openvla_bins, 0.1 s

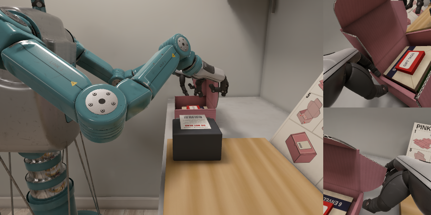R 173 -48 696, 17 65 74, 98 -3 -20, 39, tips 15 10 124, 15 84 125, 6 44 74. L 140 -66 966, 17 99 -3, -83 16 54, 14, tips 15 -26 124, 15 -67 126, 6 -44 75. Base. Camera 1118, -4 -96 -28

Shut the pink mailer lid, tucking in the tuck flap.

121 130 128 127 128 121 104 128 128 128 128 128 128 128 128 128 128 128 128 128 128 128 45 128 128 128 128 128 128 128 128 128 128 128 128
